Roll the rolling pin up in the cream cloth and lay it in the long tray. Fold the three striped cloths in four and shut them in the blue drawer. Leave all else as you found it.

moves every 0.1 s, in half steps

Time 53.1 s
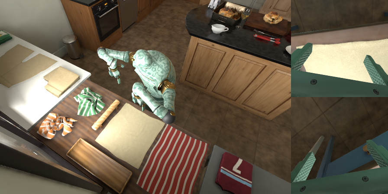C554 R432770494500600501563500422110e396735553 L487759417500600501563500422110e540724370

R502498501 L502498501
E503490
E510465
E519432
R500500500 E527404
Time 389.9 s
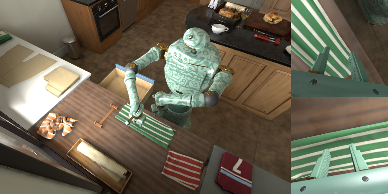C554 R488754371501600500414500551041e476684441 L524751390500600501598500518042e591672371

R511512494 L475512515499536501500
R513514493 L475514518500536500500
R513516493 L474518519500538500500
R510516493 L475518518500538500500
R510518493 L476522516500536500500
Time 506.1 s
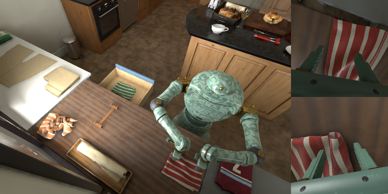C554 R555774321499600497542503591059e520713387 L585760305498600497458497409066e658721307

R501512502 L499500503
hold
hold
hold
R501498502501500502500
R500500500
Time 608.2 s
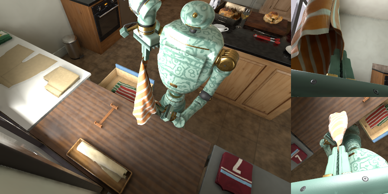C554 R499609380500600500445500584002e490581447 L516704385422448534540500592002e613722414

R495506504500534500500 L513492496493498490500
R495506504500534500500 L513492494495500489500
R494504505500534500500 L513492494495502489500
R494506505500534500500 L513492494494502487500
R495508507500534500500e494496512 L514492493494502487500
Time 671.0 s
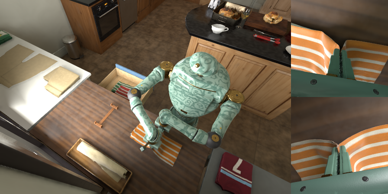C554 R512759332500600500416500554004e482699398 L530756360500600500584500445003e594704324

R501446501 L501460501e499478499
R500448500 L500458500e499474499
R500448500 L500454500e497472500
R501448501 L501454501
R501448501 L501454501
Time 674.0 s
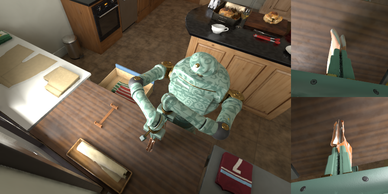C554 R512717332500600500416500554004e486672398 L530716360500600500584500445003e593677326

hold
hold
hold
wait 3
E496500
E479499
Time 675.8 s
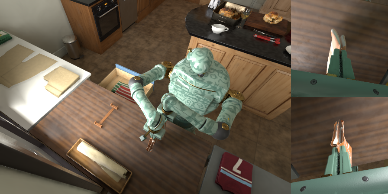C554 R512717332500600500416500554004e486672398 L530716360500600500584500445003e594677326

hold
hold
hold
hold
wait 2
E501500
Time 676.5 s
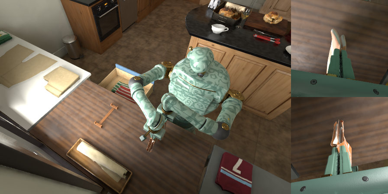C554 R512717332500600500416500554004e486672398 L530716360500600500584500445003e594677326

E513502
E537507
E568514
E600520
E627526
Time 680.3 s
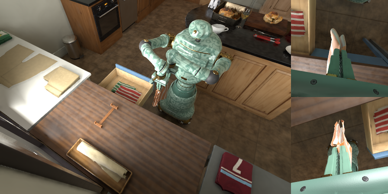C554 R526717426500600500417500555004e500673491 L544716454500600500583500444003e607677417

B473488500
B481492500
B489495499
B496497500
B500494500
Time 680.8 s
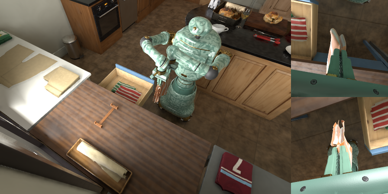C554 R527717434500600500417500555004e501673501 L545715462500600500583500444003e608677427

B500488500
B500480500
B500473500
B501465501
B501459501
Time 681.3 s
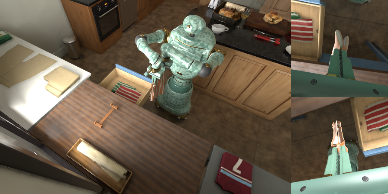C554 R516717441500600500417500555004e491672507 L534715469500600500583501445003e598677433

B500454501
B500448500
B500444501
B500442501
B501439501
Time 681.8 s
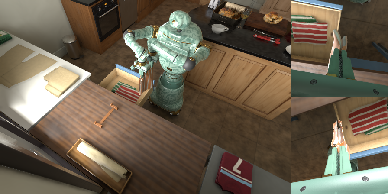C554 R491717457500600500416500555004e468673522 L510716485500600500583500445003e575677449

B501438500
B500436500
B500437501
B501438501
B501442501
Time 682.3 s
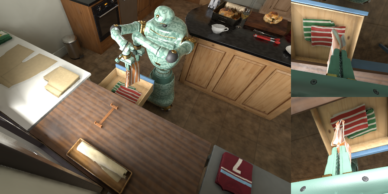C554 R463717475500600500416500555004e440672540 L482715503500600500583500445003e547677467

B500444500
B500449500
B500452501
B500458501
B500464501
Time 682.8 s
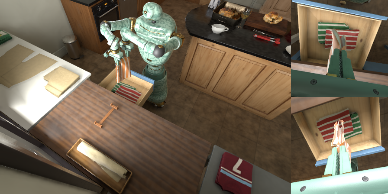C554 R442717489501600500416500554004e417673554 L460716517500600500584500445003e525676482

B501472500
B501479500
B500487500
B500493500
hold
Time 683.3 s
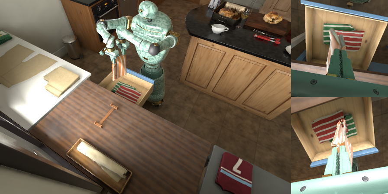C554 R435717493500600500416500554004e409673559 L453715521500600500584500445003e516677487

hold
hold
hold
hold
hold
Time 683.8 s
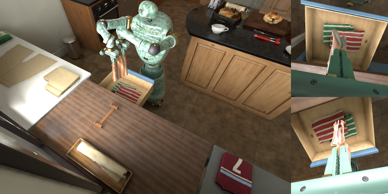C554 R435717493500600500416500554004e409672559 L453716521500600500584500445003e516677487

hold
hold
hold
hold
hold
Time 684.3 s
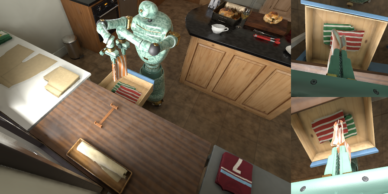C554 R435717493500600500416500554004e409672559 L453716521500600500584500445003e516677487

hold
hold
hold
hold
hold
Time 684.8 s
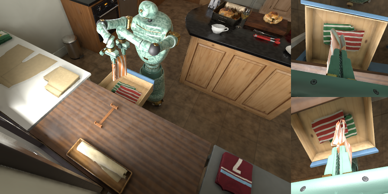C554 R435717493500600500416500554004e409673559 L453716521500600500584500445003e516677487

hold
hold
hold
hold
hold
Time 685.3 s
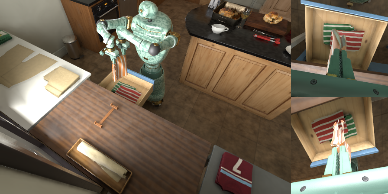C554 R435717493500600500416500554004e409673559 L453716521500600500584500445003e516677487

hold
hold
hold
hold
hold
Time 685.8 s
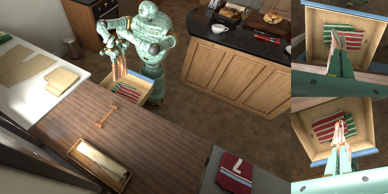C554 R435717493500600500416500554004e409673559 L453716521500600500584500445003e516677487

hold
hold
hold
hold
hold
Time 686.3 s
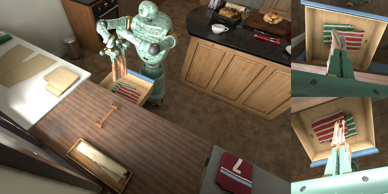C554 R435717493500600500416500554004e409673559 L453716521500600500584500445003e516677487

hold
hold
hold
hold
hold
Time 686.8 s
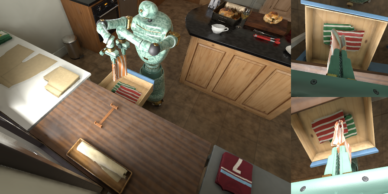C554 R435717493500600500416500554004e409673559 L453716521500600500584500445003e516677487

hold
hold
hold
hold
hold
hold
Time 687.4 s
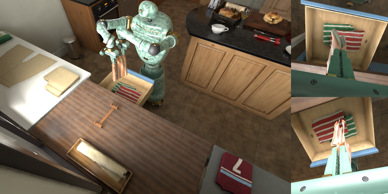C554 R435717493500600500416500554004e409673559 L453716521500600500584500445003e516677487

R500504500 L500504500
R500516500e496510498 L500516500e503492497
R500532500e492522496 L500530500e505494493
R499546498502500499500e488534495 L500544497502500499500e502508490
R499552498e486540493 L499550498e498520488
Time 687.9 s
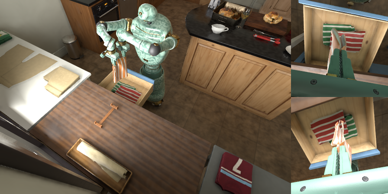C554 R435724493501600501416500555004e407677559 L453722520500600501584500445003e517677486

R500550500e484542493 L501550502e497526487
R500546500e484542493 L501546502e495528488
R501544502e485542492 L500544500e494532487
R501538502e486538493 L501538502e493528488
R500536500e486536493 L501536502e494528490
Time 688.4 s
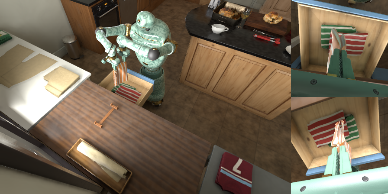C554 R435737492501600501416500555004e403688557 L453735520500600501584500445003e515685482

R501532502e488532492 L501532502e494526490
R501536502e485536492 L501536502e494528490
R501540502e484542490 L501542502e493532488
R501540502e484542490 L501542502e493532488
R503530503e485536492 L501532504e494528490
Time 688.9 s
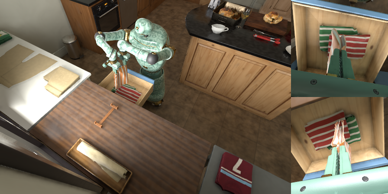C554 R435747492501600501416500555004e399699555 L453746520500600501584500445003e514693479

R504516505e489522496 L502518506e496514493
R503502503498500501500
R503496503 L503498503498500501500
hold
hold
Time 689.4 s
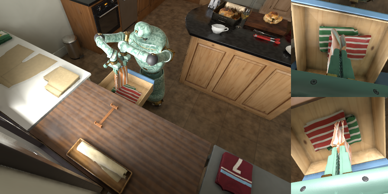C554 R435749493500600500416500555004e397701554 L453748521500600500584500445003e513694479

hold
hold
hold
hold
hold
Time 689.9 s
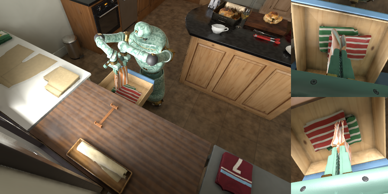C554 R435749493500600500416500555004e397701554 L453748521500600500584500445003e513694479

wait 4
R490498506 L490500506501500502500
R478500511501498502500 L476500512
R464500517503498503500 L461500519503498503500
R457502520502498506500 L456502522502498506500
R454504520504498507500 L454504523502498506500
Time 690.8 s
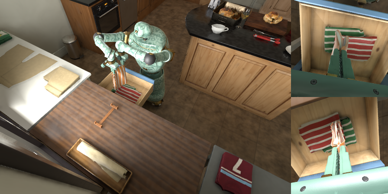C554 R428750496498600501416498554004e394701558 L446748524497600502584503446003e508695482

R454504520504498507500 L454506523502498506500
R456506522504498505500 L453508521502498506500
R457508523504498505500 L452510524505498506500
R455510524504498507500 L454512526505498506500
R457514523504498507500 L455514524504498507500
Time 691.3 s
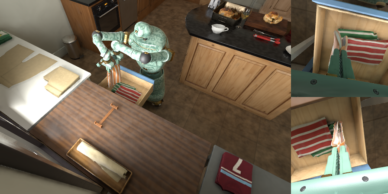C554 R416752502493600505415491552004e390700565 L433751530493600505585509448003e499699489

R458518522504498507500 L457518523504498507500
R461524522504498507500 L460524523504498507500
R466532521504498507500 L466532521504498507500
R471536519505500506500 L473536518504500507500
R481528511504500505500 L482530513
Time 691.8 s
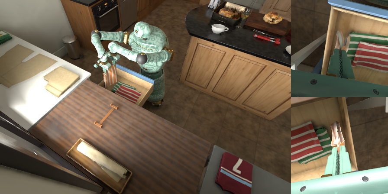C554 R406760507487599508415484550004e387703570 L423758536487599508585515450003e493705494

R488520507 L489520509501500504500
R497510505501500502500
R500502503 L500502503
hold
hold
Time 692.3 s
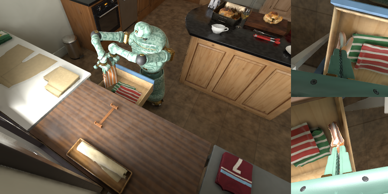C554 R404762508485599509415483550004e386704570 L422761537485599509585517450003e492707494

hold
hold
hold
hold
hold
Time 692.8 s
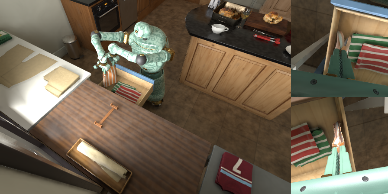C554 R404762508486599509415483550004e386704570 L422761537485599509585517450003e492707494

hold
hold
hold
hold
hold
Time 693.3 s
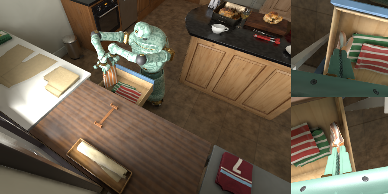C554 R404762508486599509415483550004e386704570 L422761537485599509585517450003e492707494

hold
hold
hold
hold
hold
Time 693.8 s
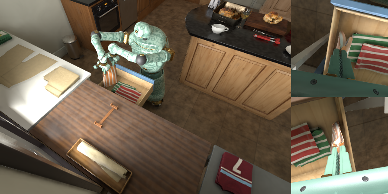C554 R404762508486599509415483550004e386704570 L422761537485599509585517450003e492707494

hold
hold
hold
hold
hold
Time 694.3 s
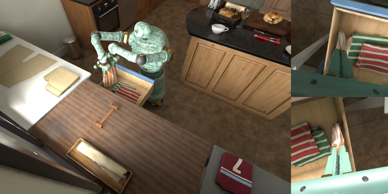C554 R404762508486599509415483550004e386704570 L422761537485599509585517450003e492707494

hold
R510502497500500503500 L510502497501500502500
R521506490 L521506490
R528510484501500504500 L530510483503500503500
R534512482501500504500 L534514482504500505500
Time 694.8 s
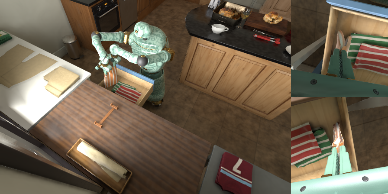C554 R408764506484598509415481550004e388704567 L425763535484598510584519450003e495708489

R536516480502500506500 L534516482504500505500
R534518482504500505500 L534518482503500503500
R533520483504500505500 L534522482503500503500
R533522483502500506500 L533524483504500505500
R531522481502500506500 L531522484502500506500
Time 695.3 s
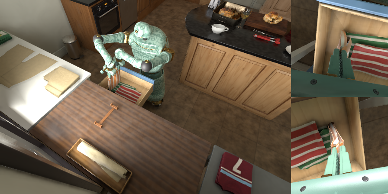C554 R417769501479597512417476549004e393706557 L434768530480597513584524451003e504712479

R530524483501500504500 L531524484502500506500
R530526486501500504500 L531526484503500503500
R528526484501500504500 L530528486503500503500
R528526484503500503500 L528528484503500503500
R528528484503500503500 L528528484503500503500
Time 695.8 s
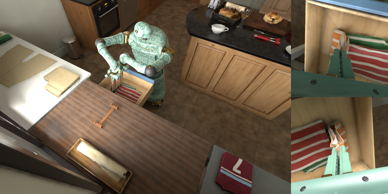C554 R424776496475596514418472549004e399710548 L442776525476596515583529451003e512718471

R528530484502500506500 L530528486503500503500
R527530485 L528530487501500504500
R527530485501500504500 L528530487501500504500
R527528485503500503500 L527530485503500503500
R528528484503500503500 L527530485503500503500
